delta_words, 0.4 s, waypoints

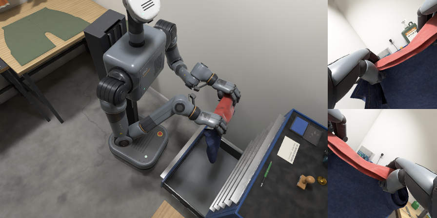R 303 818 410, 57 79 -22, 70 -61 -38, 1, tips 17 44 121, 25 62 125, 6 61 126, -13 51 119. L 382 817 559, 51 79 -35, -69 62 38, 3, tips 17 -43 121, 25 -62 125, 6 -63 124, -14 -58 122. Base. Camera 1880, 5 85 53, 100 -6 0

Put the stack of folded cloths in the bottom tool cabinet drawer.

R left 1 up 1 tipaway 0 close 1t504526486i498477490m500485493r500500500 L left 1 up 1 tipaway 0 close 3t505472485i498522491m500511495r500502499 B514500471
